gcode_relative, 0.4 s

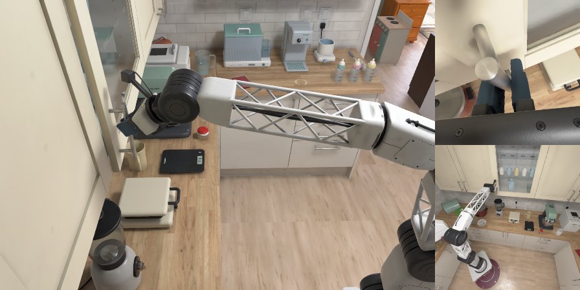R 692 462 685, 70 43 -58, 52 -85 0, 12. Camera 54 793 1206, 53 -54 -65, -72 -69 -1

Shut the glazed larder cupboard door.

G91 G1 X10.3 Y9.2 Z0.2 A-0.3 B0.2 C-1.1 S7.7
